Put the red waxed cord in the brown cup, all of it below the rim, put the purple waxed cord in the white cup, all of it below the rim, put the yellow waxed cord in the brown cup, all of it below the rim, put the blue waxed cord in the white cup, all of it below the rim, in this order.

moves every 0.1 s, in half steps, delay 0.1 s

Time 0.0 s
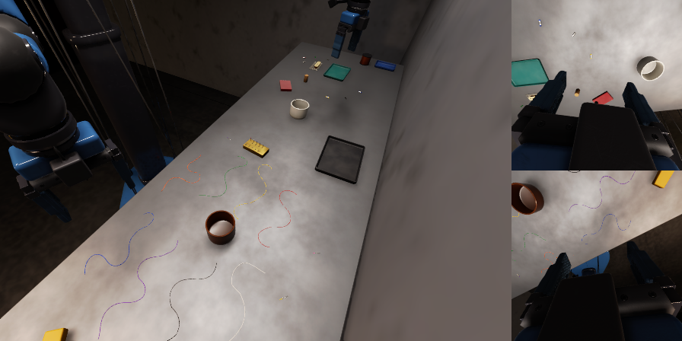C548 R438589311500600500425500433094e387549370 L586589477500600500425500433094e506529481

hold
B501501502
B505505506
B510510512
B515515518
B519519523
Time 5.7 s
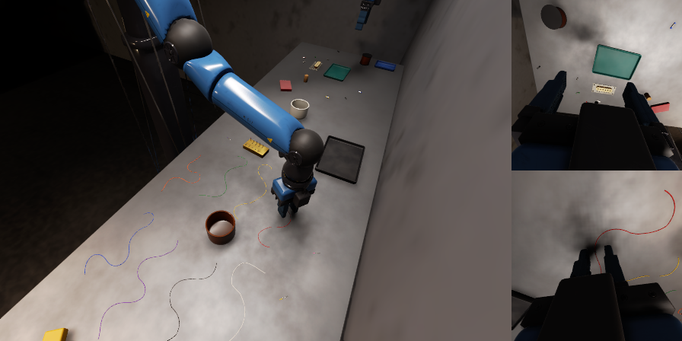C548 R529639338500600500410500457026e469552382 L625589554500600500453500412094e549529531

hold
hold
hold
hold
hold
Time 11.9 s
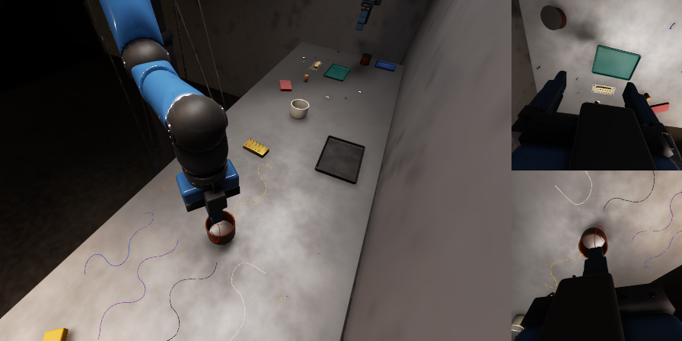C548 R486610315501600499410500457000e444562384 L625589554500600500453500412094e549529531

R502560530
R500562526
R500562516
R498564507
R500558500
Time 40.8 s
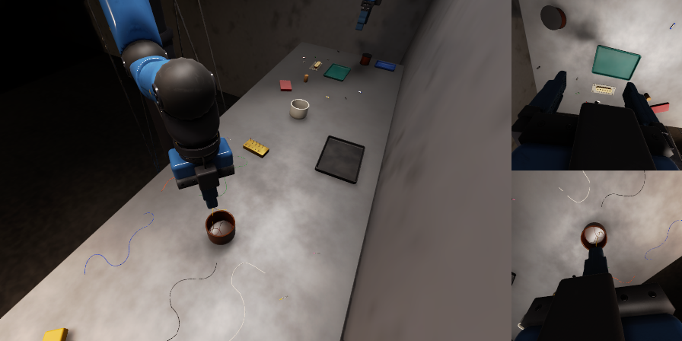C548 R484600318505600492407502463000e442563387 L625589554500600500453500412094e549529531

R505550496507500505500
R504556515505500503500
R503560526
R504558530
R502560524
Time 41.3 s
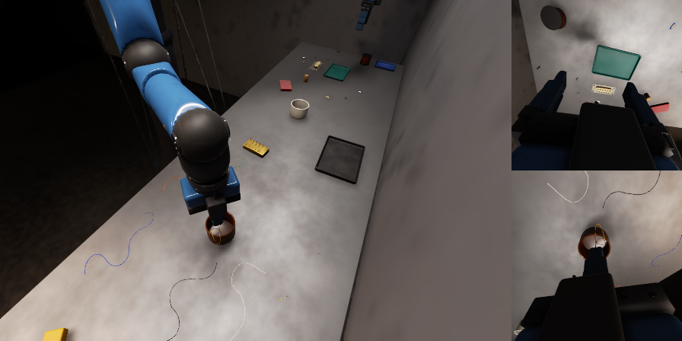C548 R486616317500600500407500463000e444562385 L625589554500600500453500412094e549529531

R500562516
R501562507500500500500
R501558502
R499542498
R500526500
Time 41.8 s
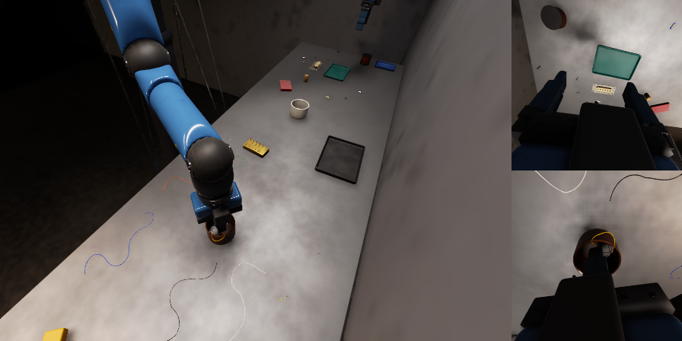C548 R486633321500600500407500463000e443563388 L625589554500600500453500412094e549529531

R500512500
hold
hold
hold
hold
R500500500500500500515
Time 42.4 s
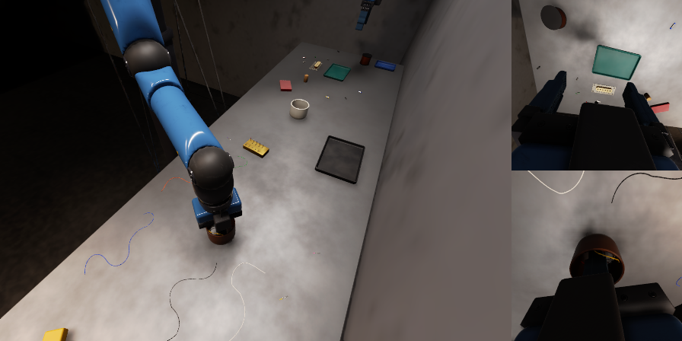C548 R486636321500600500407500463000e443563387 L625589554500600500453500412094e549529531

hold
hold
hold
hold
hold
R500498500
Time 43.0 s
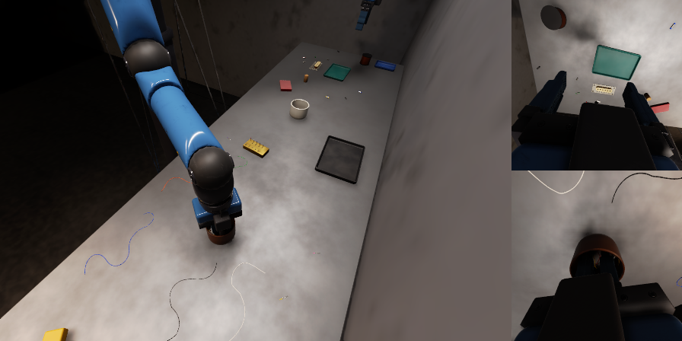C548 R486636321500600500407500463015e443563387 L625589554500600500453500412094e549529531

R500484500
R498462501
R498434501
R500410500
R500414500
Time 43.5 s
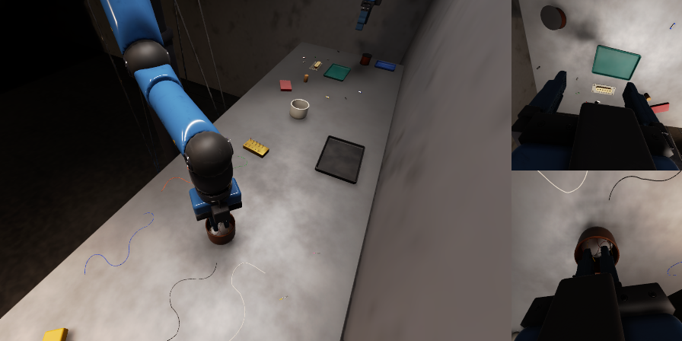C548 R486628321500600500407500463015e442564389 L625589554500600500453500412094e549529531

R500436500
R500464500
R499486498
hold
hold
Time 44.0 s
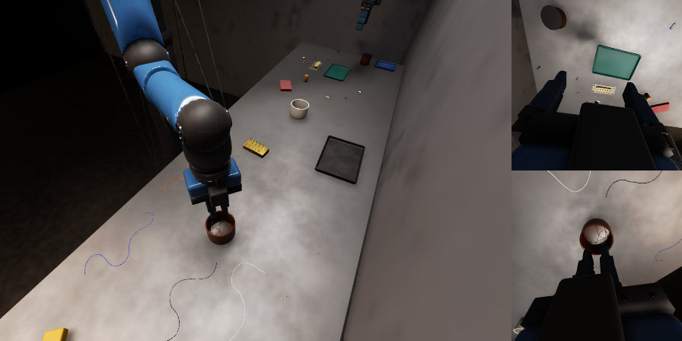C548 R486614321500600500407500463015e443564388 L625589554500600500453500412094e549529531

R485500494500498500540
R464498488500496500540
R434500480500492500540
R410500473500488500539
R398500471500486500500
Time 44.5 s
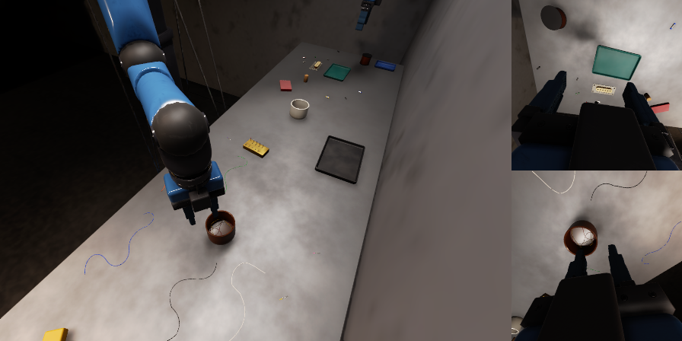C548 R475614318500600500409500459045e440564388 L625589554500600500453500412094e549529531

R394500466500486500500
R394500466500486503500
R395500468500486503500
R395504468498486501500
R398514468498484501500
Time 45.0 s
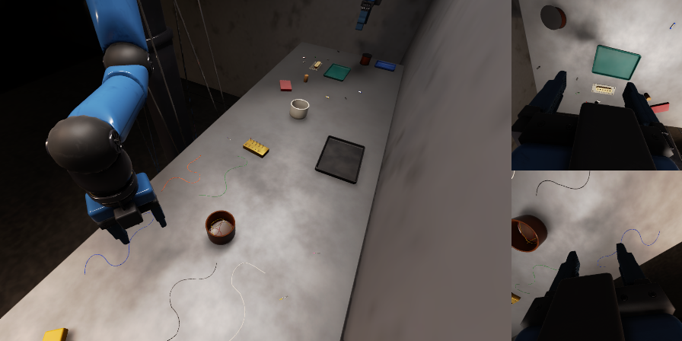C548 R450614310500600500415501448062e432564387 L625589554500600500453500412094e549529531

R419540474500484500500
R441562482501484502500
R467558488500488503500
R491540495498494501500
R500520500
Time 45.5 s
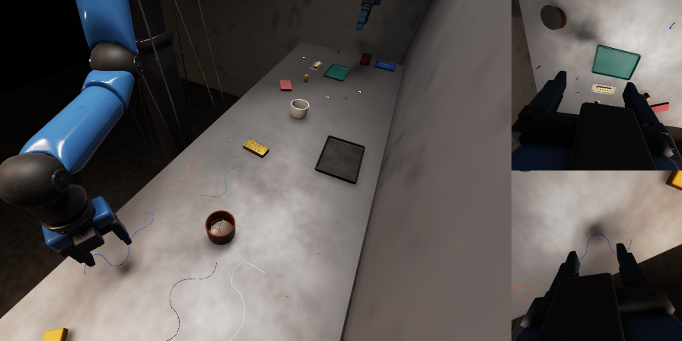C548 R430626303500600501423501436062e427563383 L625589554500600500453500412094e549529531

hold
hold
hold
R500510500
R500524500
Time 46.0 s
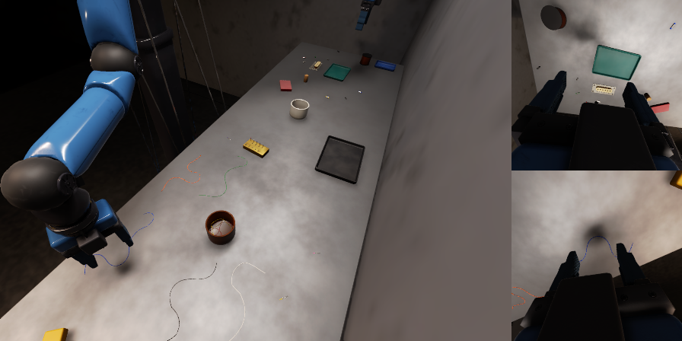C548 R430628303500600500423500436062e427563383 L625589554500600500453500412094e549529531

R502536499
R500544497
R500538500
R498526501
R498516501
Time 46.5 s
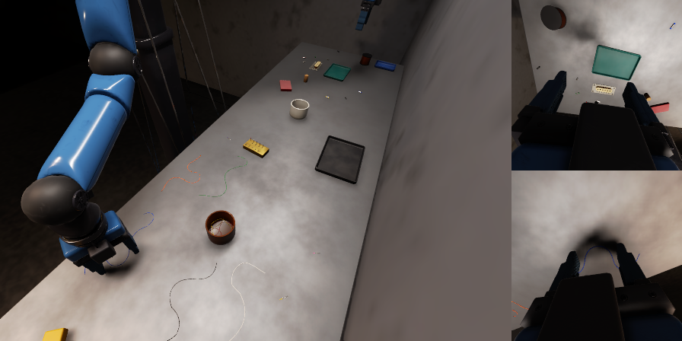C548 R430637303500600500423500436062e427563382 L625589554500600500453500412094e549529531

R500510500
hold
R500504500500498500500
hold
R500506500500500500460
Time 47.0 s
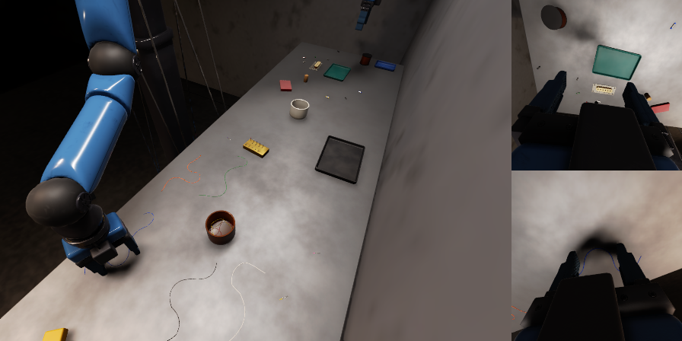C548 R430639303500600500424500435062e427563381 L625589554500600500453500412094e549529531

R500504500500500500460
R500504500500500500460
hold
R500506500500500500460
R501504502500500500490
R500506500500500500490
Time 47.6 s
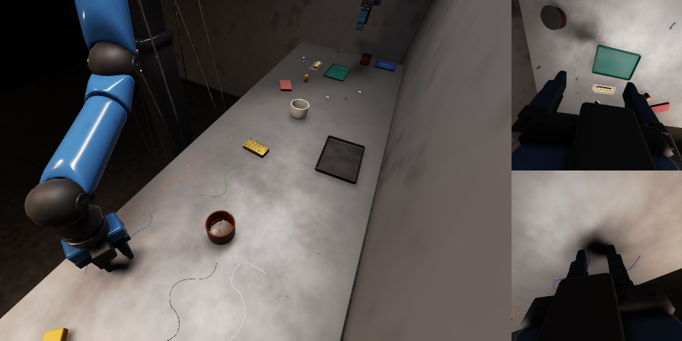C548 R430639303500600500423500436027e427563381 L625589554500600500453500412094e549529531

R500504500500500500490
R500504500500500500490
R500504500500500500490
hold
R500506500500500500490
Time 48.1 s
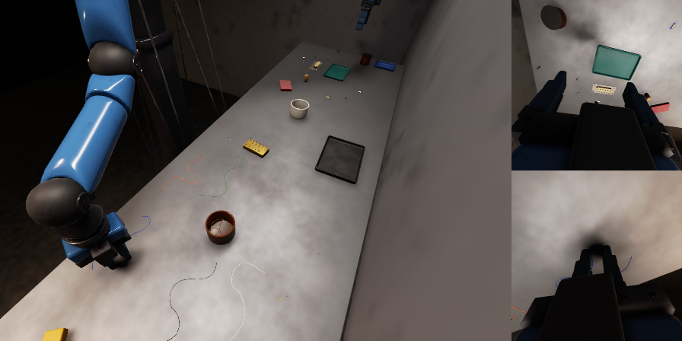C548 R430639303500600500423500436021e427563381 L625589554500600500453500412094e549529531

R500504500500500500494
R500504500500500500494
R499504498500500500495
hold
hold
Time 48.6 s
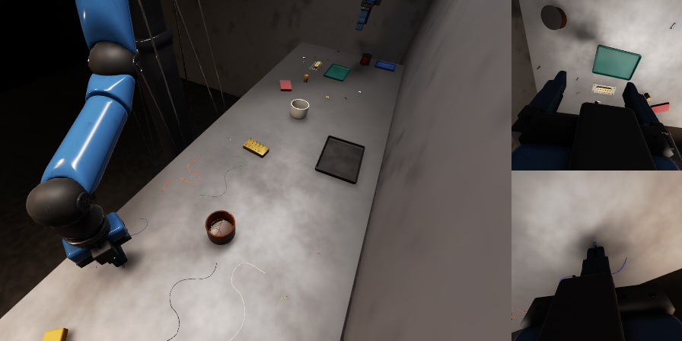C548 R430639303500600500423500436003e428563381 L625589554500600500453500412094e549529531

hold
hold
hold
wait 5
R500492500
R500478500
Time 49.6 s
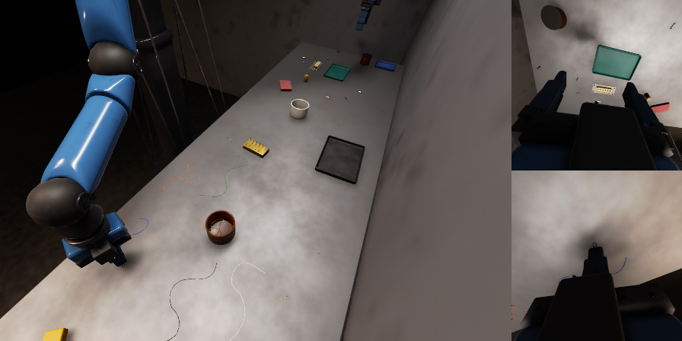C548 R430639304500600500423500436000e427563381 L625589554500600500453500412094e549529531

R500458497
R500440500
R500420503
R503406503
R508402509497500500500
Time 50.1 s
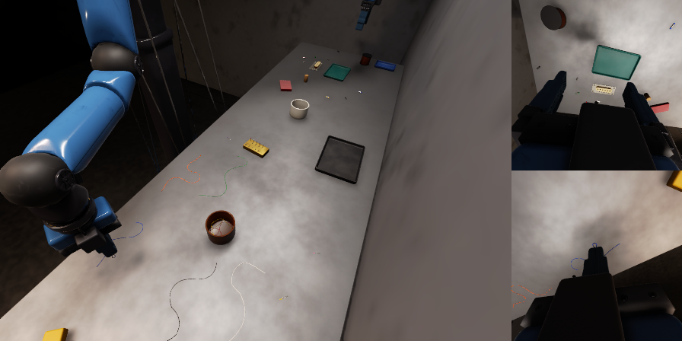C548 R430625303500600500423500436000e427564384 L625589554500600500453500412094e549529531

R516404516496500498500
R526414528493500498500
R536426540492500499500
R549444556490500498500
R558460566490500498500
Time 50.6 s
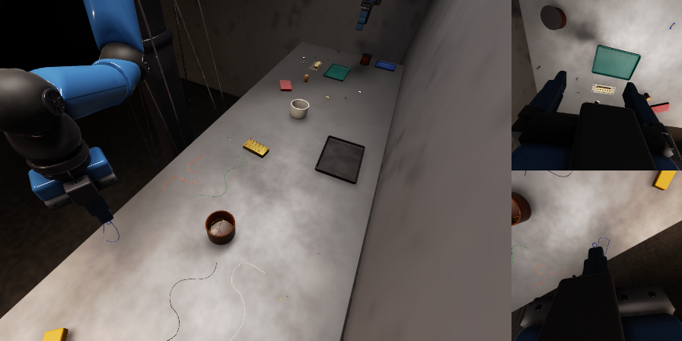C548 R436601310501600494423497436000e429565390 L625589554500600500453500412094e549529531

R564476574492498496500
R570488577495498494500
R572498580498500494500
R572500580501500494500
R573500582
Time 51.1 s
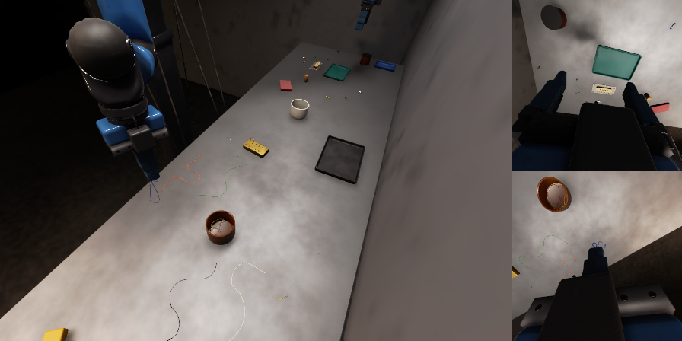C548 R453595330504599487423494436000e428568407 L625589554500600500453500412094e549529531

R573502582503500495500
R573502582502500493500
R573500582503500495500
R573500582505498493500
R573502582505498493500
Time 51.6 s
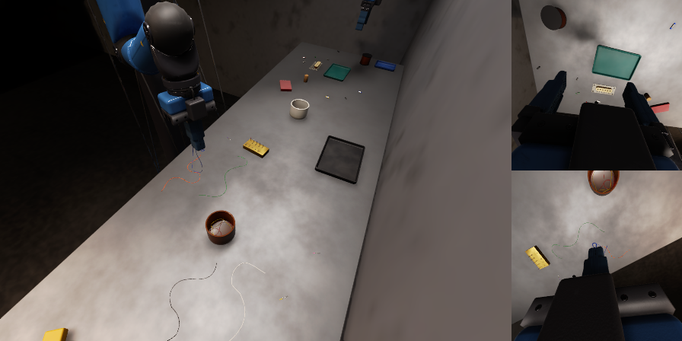C548 R473595352508599488423498436000e424568417 L625589554500600500453500412094e549529531

R575502584506500495500
R575500581506500495500
R575500581506500495500
R576500582506498495500
R575502584507498496500
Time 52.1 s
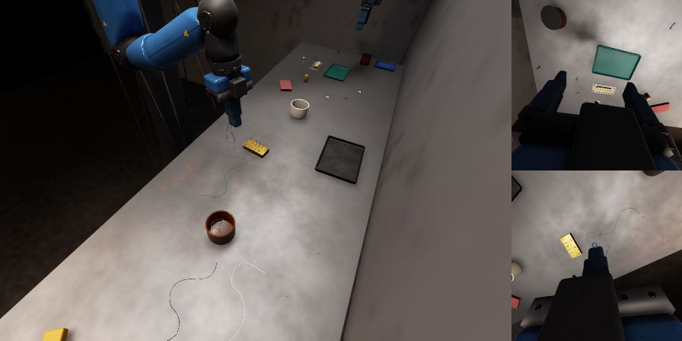C548 R493595374512599492423504436000e422568416 L625589554500600500453500412094e549529531

R575502584507500496500
R573500582506500498500
R575500581507500499500
R575500581506500501500
R575500584504498502500
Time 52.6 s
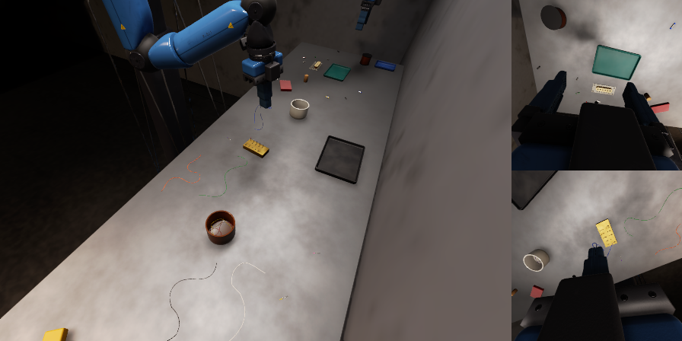C548 R513595397513599497424508436000e433568412 L625589554500600500453500412094e549529531

R573500582505498503500
R573500582504500505500
R573498582504500507500
R572498580504500507500
R570500577502500509500
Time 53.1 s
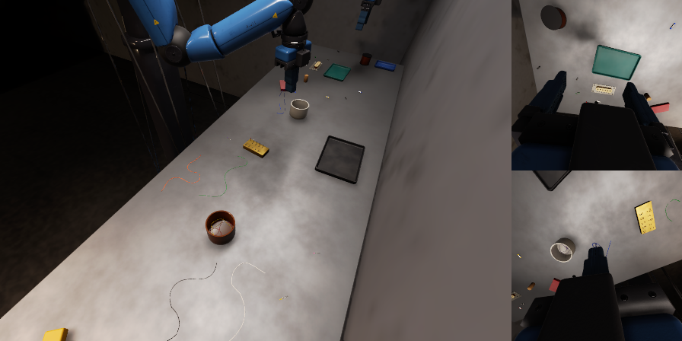C548 R534595421507600500424505436000e453565415 L625589554500600500453500412094e549529531

R566500573501500507500
R557498565501500507500
R548498554
R536498540500500503500
R524500529
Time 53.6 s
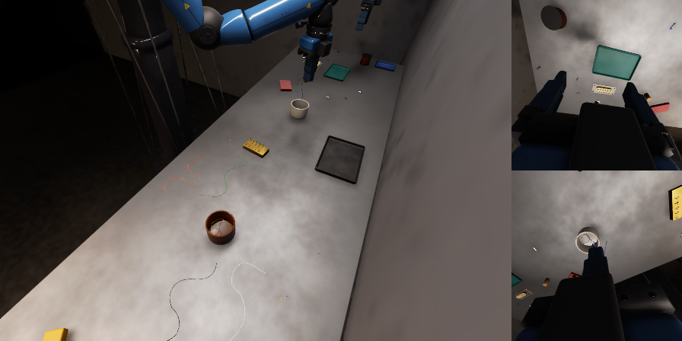C548 R549595437501600500423501436000e472556422 L625589554500600500453500412094e549529531

R515500518
R506500508
R503498503
hold
hold
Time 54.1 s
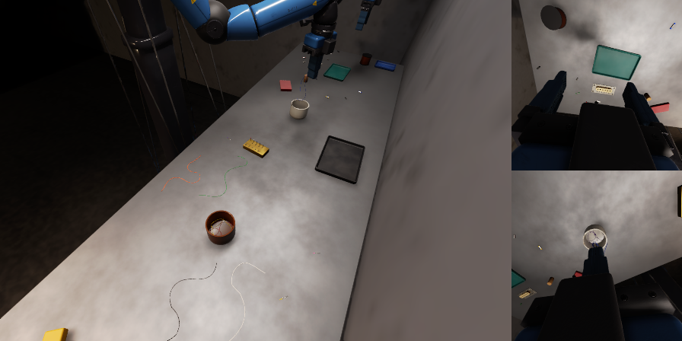C548 R553595442500600500423500436000e476553425 L625589554500600500453500412094e549529531

hold
hold
hold
hold
hold
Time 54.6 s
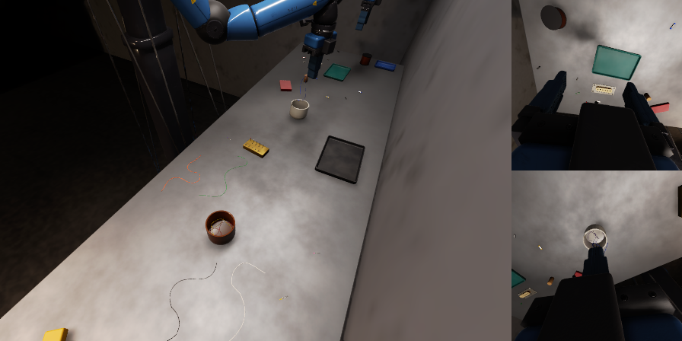C548 R553595442500600500423500436000e476553425 L625589554500600500453500412094e549529531

hold
hold
hold
hold
hold
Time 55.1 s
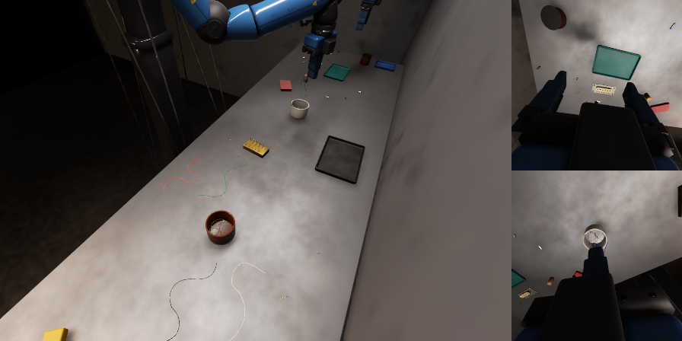C548 R553595442500600500423500436000e476553425 L625589554500600500453500412094e549529531

hold
hold
hold
R501510502
R503522503
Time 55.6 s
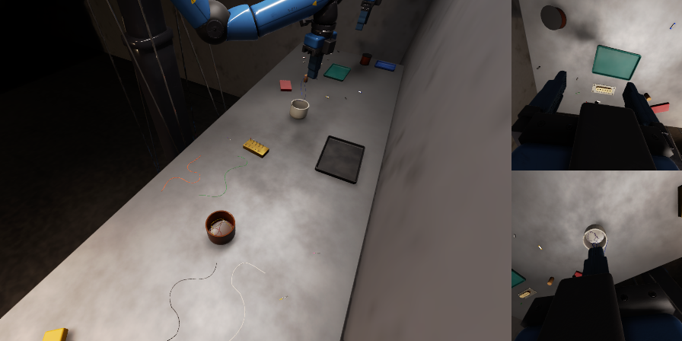C548 R553595442500600500423500436000e476553425 L625589554500600500453500412094e549529531

R505536512
R508546519
R510546525
R510542528
R503544526
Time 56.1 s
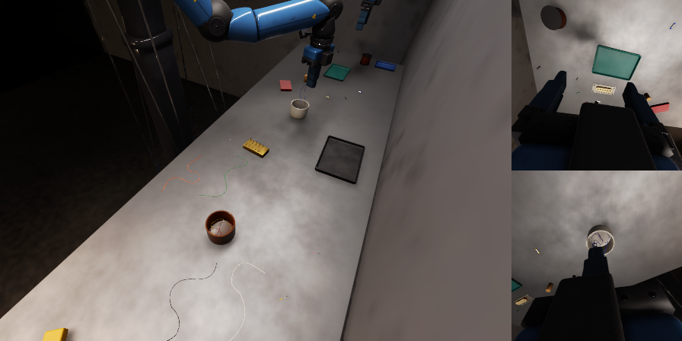C548 R555606447500600499423500436000e477552426 L625589554500600500453500412094e549529531

R495550519
R482554510
R470556502
R472558497
R482560497
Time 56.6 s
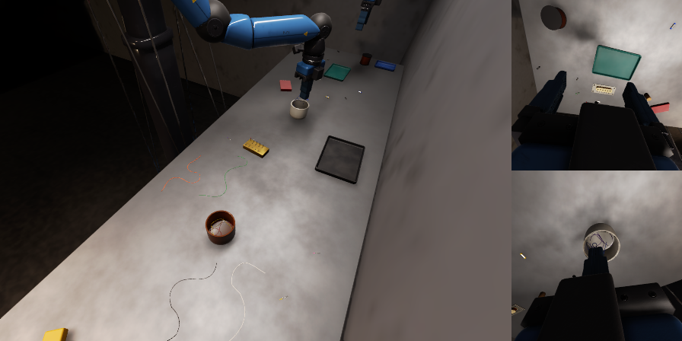C548 R551621450500600499423500436000e475553428 L625589554500600500453500412094e549529531

R492560499
R497558500
R501542502
R501526502
R500512500
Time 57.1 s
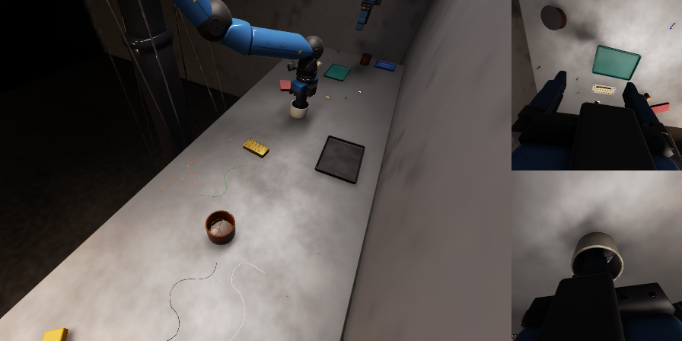C548 R549635450500600500423500436000e476553428 L625589554500600500453500412094e549529531

hold
hold
hold
R500500500500500500519
hold
hold
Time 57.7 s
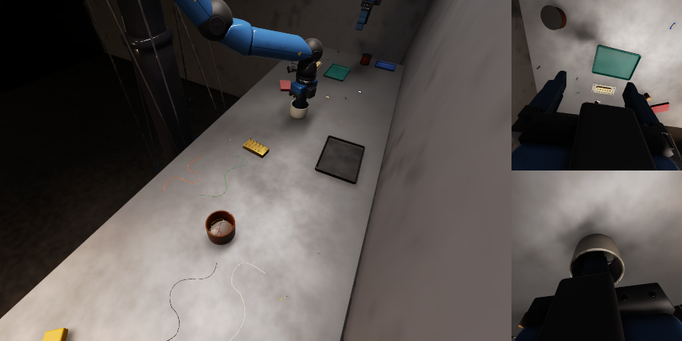C548 R549637450500600500423500436000e476552428 L625589554500600500453500412094e549529531

hold
hold
hold
R500496500
R500484500
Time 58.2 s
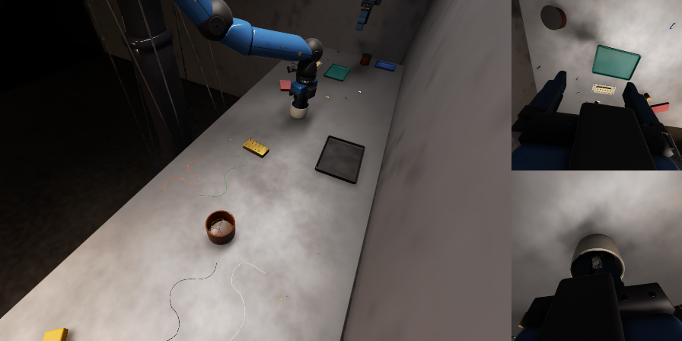C548 R549636450500600500423500436019e476552428 L625589554500600500453500412094e549529531

R497466500
R497442500
R500420500
R500410500
R499410498
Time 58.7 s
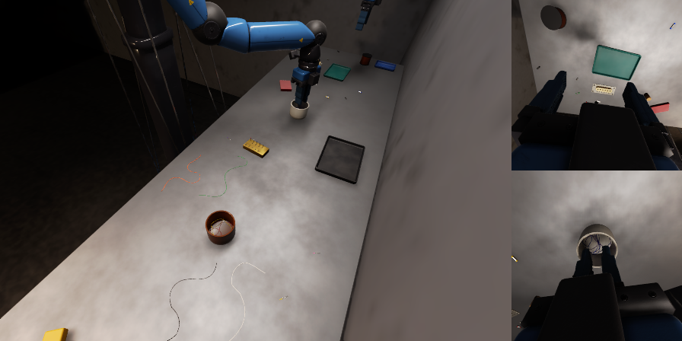C548 R549622450501600500423500436019e473555427 L625589554500600500453500412094e549529531

R500410500
R500414500501500502540
R500432500501500502540
R500454500498500501540
R500478500498500501540
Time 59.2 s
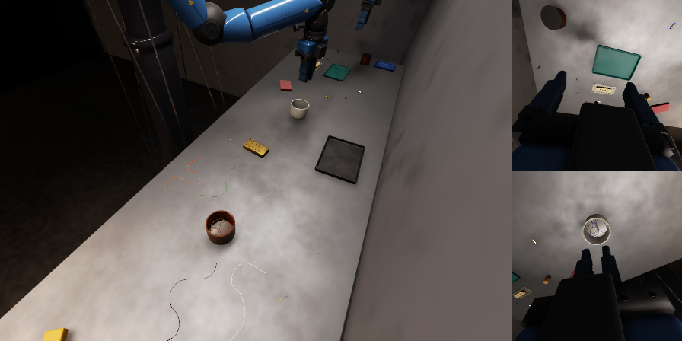C548 R549600450501600500423501436021e473555427 L625589554500600500453500412094e549529531

R500492500500500500540
R500500500500500500540
R500500500500500500536
hold
hold
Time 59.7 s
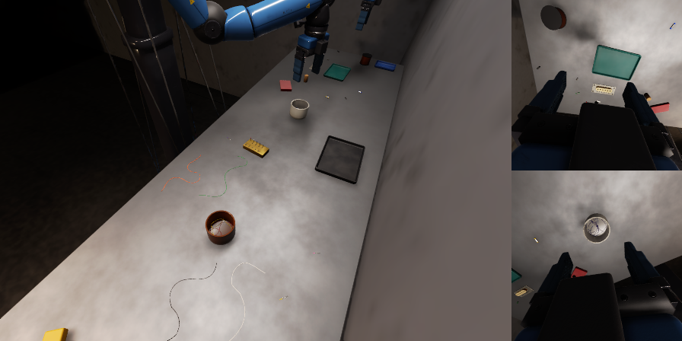C548 R549599450500600500423500436093e474554427 L625589554500600500453500412094e549529531

hold
hold
hold
hold
hold
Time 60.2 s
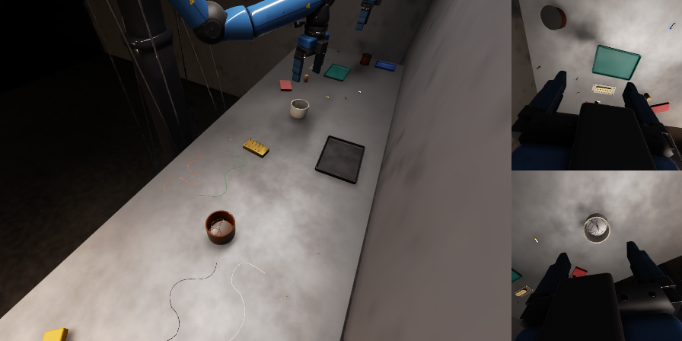C548 R549599450500600500423500436093e474554427 L625589554500600500453500412094e549529531

hold
hold
